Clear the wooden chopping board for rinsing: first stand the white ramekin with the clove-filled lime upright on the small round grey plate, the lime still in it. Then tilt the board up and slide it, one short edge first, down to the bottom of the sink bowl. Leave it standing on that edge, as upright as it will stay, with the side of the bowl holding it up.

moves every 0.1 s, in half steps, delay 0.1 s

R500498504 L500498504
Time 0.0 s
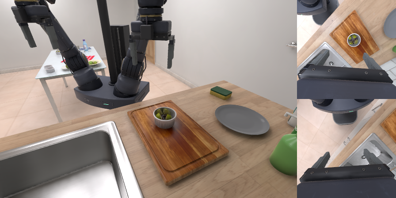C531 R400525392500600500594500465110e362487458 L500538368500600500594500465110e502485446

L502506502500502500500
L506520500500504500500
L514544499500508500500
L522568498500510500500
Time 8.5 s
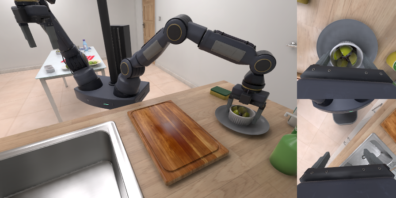C531 R400525392500600500594500465110e362487458 L592596371500600500568500426091e527514407

L498496502
hold
hold
L500496504
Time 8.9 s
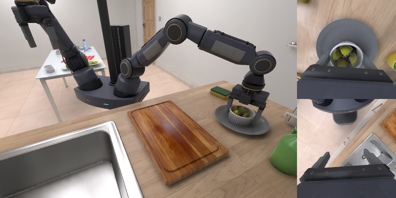C531 R400526392500600500594500465110e362487458 L592596370500600500568500426091e527514407

hold
hold
L498498502500500500519
hold
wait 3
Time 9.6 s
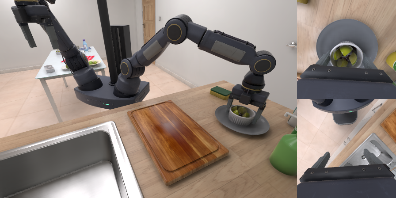C531 R400525392500600500594500465110e362487458 L592596371500600500568500426106e527514407

hold
hold
hold
R498498504500500500467 L500486502
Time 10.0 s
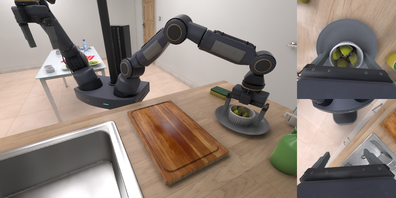C531 R400525392500600500594500465110e362487458 L592596371500600500568500426110e527514407

R500500502 L500472504
R501508492498500496500 L498450504
R504518478496500494500 L494436505500502500500
R508534456495500488500 L481436509498504500500
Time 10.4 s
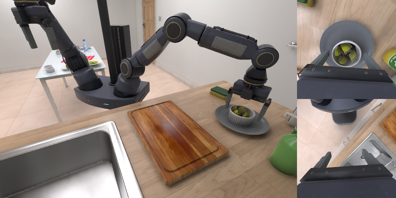C531 R400527389502600499594498465085e362487457 L592588371500600500567500426110e525511409

R513548437493500483500 L465448517498506500500
R516558423492500479500 L439468529500512500500
R519562417490500477500 L421484538500516500500
R519562417490500477500 L408496541500516500500
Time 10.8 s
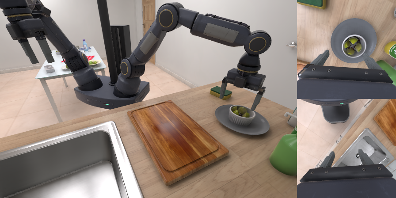C531 R403537376514599496593486465077e362490450 L583581375500600500563499422110e520503414

R519562415490500477500 L402500544500518500500
R519560417490500477500 L404502544500518502500
R519562415490500477500 L406504545500518502500
R519562415490500477500 L410512541502516500500
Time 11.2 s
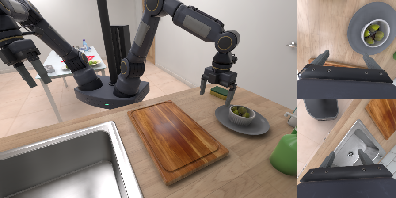C531 R408553356532594489588466467077e360499435 L561581384500600499551499414110e506489430

R519558417490500477500 L417520537502514500500
R518556421490500479500 L429528534500510502500
R518552427492500479500 L437532531500508502500
R512538445493500483500 L454526522500506500500
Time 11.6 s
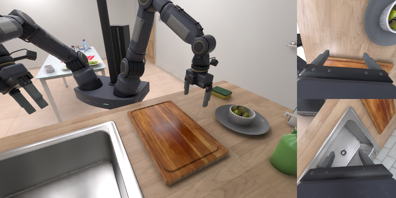C531 R412563341544588484583453469077e360507426 L547586390500600499544499410110e501486438

R507524464495502490500 L469516514500504500500
R503508486496502496500 L487506509
hold
hold
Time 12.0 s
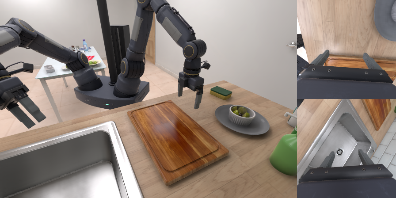C531 R413568334550585482579447470077e360515419 L542589393500600499542499409110e499485441

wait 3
R498498504
R498498506
hold
hold
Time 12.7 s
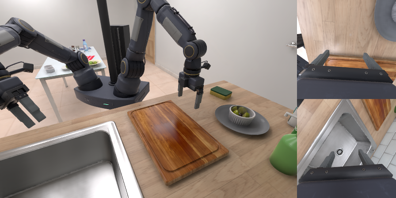C531 R413568334550585481579447470077e360514420 L542589393500600500542500409110e500485441

hold
L498508502500502500500
L494518500
L490532497
L486540497
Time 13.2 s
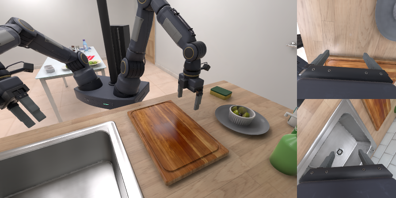C531 R413568334550585481579447470077e360514420 L541592392500600500541500409110e501486439

L474538494500496500500
L464524493500494500500
L452510492500488500500
L440502493498482500500
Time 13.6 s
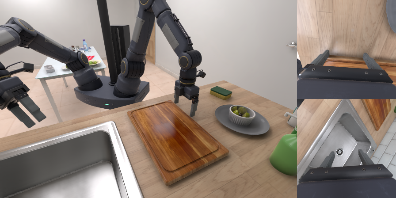C531 R413568334550585481579447470077e360514420 L536599391500600500544500410110e502486437

L425500488498474500500
R498498502 L419498485500470502500
L413498481500468502500
L414498477500466500500
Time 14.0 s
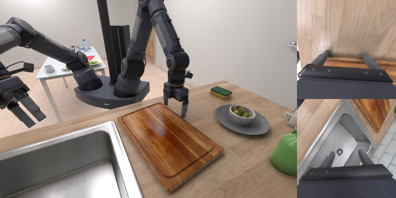C531 R413568334550585481579447470077e360514420 L522600388500600500559500419110e501485440

L414498471500466500500
L420498469500466500500
R500498504 L423498464498466502500
L423498458498466502500
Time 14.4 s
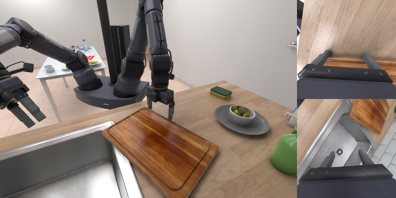C531 R413568334550585481579447470077e360514420 L506600383501600500574500433110e501486438

L427498454498466500500
L432498450500468500500
R506504496496498496500 L434498447500468502500
R517512489495498492500 L440498445498468502500
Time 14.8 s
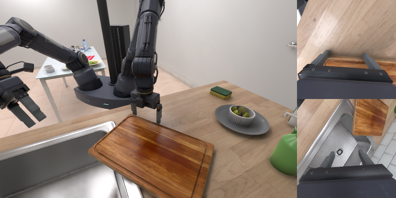C531 R413568334550585481579447470077e360514420 L490599371500600500589500454110e502488427

R532524478489498483500 L446498447498470500500
R545530469486498477500 L454498450498472500500
R553538464482498472500 L462498455500476500500
R561540461480496470500 L467498457500478500500
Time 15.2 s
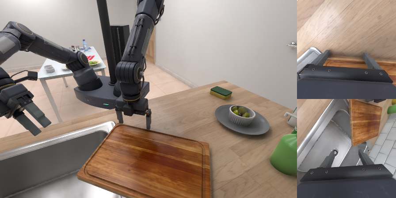C531 R421573329561576476572435476077e358521415 L479599360500600500596500473110e499491416

R562542459480496468500 L475496466498482500500
R560540459482496468500 L484492479498488502500
R555542468482498470500 L496480500498498502500
R550542480484500473500 L508466521500506500500
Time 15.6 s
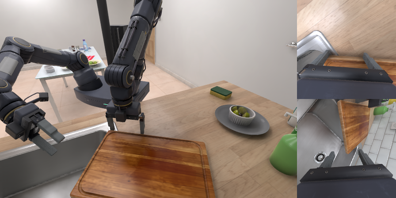C531 R434583320576557469556418487077e357537408 L474599354500600500598500483110e498492414

R539540495490500477500 L515452541500512500500
R532540505493500481500e485570487 L516446547500516500500
R519528508495500486500e487552493 L513458539500514500500
R511520507e492536495 L508472527500510500500
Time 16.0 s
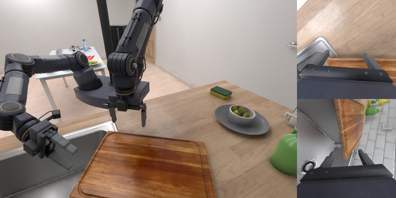C531 R442592318584542466543410493077e355550405 L477589361500600499596500474110e500488426

R506508504500500496500e498514500 L505486514
R502502504500500498500
hold
hold
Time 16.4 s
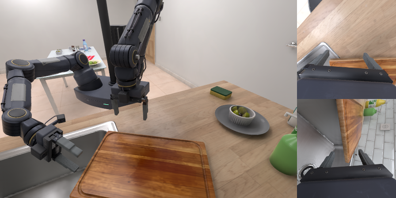C531 R443594319585540466540409494077e354552404 L478587364500600499596500471110e500488428

R508500505 L509490513500504500500
R521504508 L524482526500508500500
R541510511500502500500 L544472546500514500500
R553514512 L557466559500520498500
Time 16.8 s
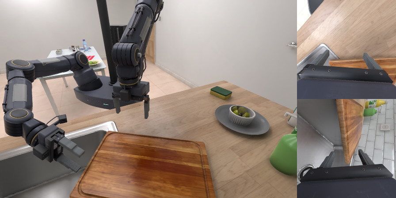C531 R447595319585540466540409494077e356552404 L482584367500600500594500467110e501486435

R557516515500502500500 L563460563500522498500
R553516512500502500500 L563460563500522500500
R547512510 L563460563500522500500
R544512508 L565460563500524500500
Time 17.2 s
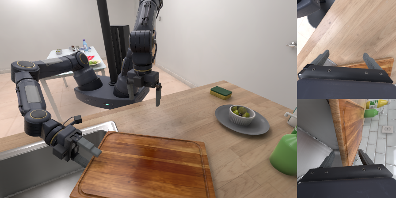C531 R457598321585540465540409493077e361554402 L493578378500600499589500454110e501485449

R534508507 L563460563502524498500
R520504504 L561462561502522498500
R508500503 L550468550500518500500
R502500502 L531478533500512500500e488502529
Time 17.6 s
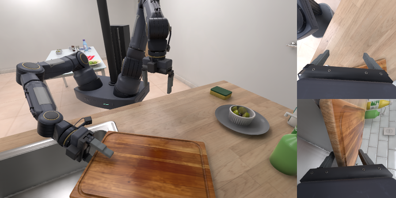C531 R465600322585540465540409493077e367555401 L508569392500600499579500439110e498487468

L515488517
hold
hold
hold
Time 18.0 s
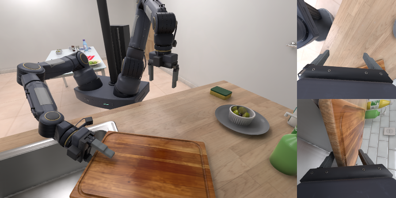C531 R465600322585540465540409493077e367555401 L511567395500600500577500436110e497487470

R498496502500500500460
R498496502500500500460
R500498502500500500460
R500498504500500500460
R500498504500500500460 L500498504
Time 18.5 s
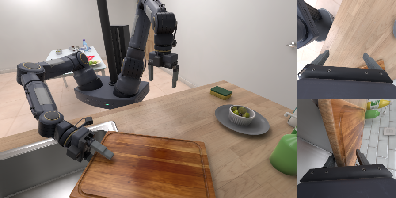C531 R465600322585540465540409493054e367555401 L511567395500600500577500436110e497487470

R500496502498500500460
R500502502500500504490
R500504504501500508490
R500498504501500510490
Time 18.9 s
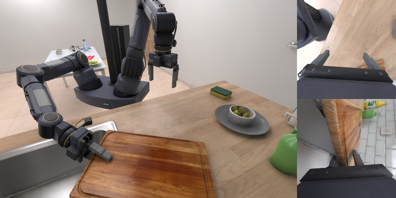C531 R465599322586535464535407494039e365558401 L511567395500600500577500436110e497487470

R500490504501500512490
R500472504
R500454504
R504440502501500512490
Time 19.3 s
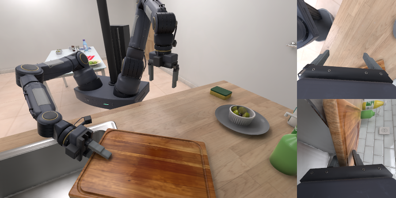C531 R465596322587535464535406494036e365556401 L511567395500600500577500436110e497487470

R506432502501500512490
R512430501501500510490
R516430499501500510490
R520432500501500510490
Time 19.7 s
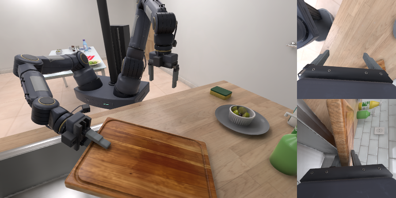C531 R467581322586537464537407493027e369543403 L511567395500600500577500436110e497487470

R522434500501500510490
R520450500501500508490
R516464501501500508490
R508480503501500508490
